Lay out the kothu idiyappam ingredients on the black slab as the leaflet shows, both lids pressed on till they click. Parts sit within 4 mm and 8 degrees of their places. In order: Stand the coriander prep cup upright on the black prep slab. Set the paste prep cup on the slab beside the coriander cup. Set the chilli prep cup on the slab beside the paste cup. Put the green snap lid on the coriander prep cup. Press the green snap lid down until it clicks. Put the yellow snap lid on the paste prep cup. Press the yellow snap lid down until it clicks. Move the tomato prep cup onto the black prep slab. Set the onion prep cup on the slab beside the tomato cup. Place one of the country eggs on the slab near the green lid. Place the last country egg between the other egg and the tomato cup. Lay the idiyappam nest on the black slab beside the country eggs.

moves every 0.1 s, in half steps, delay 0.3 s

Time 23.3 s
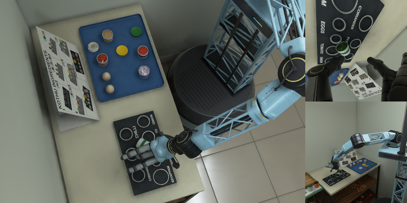C569 R515889348445583514430465437067t500454676i530626655m500544678r470625657e631754375

R503518519529482493500
R504524517525484491500
R502528510518488493500
R501530507512494497500
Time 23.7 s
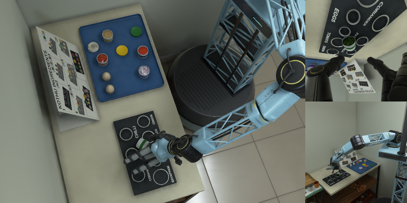C569 R516890352446580525439484422067t500454676i530626655m500544678r470625657e630758375

R501520503
hold
hold
R499500502
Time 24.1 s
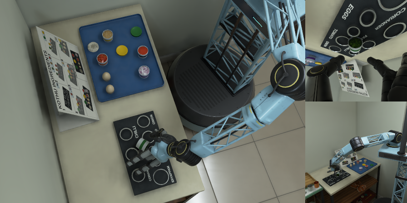C569 R517897355447579533446499416067t500454676i530626655m500544678r470625657e628765374

hold
hold
hold
R499514502
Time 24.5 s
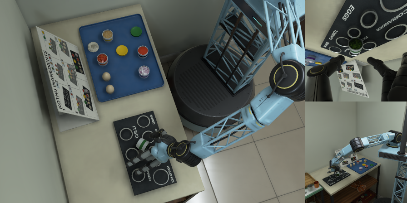C569 R517897355447579532446499416067t500454676i530626655m500544678r470625657e628764374

R498530504
R497548507
R495556507
R495552507
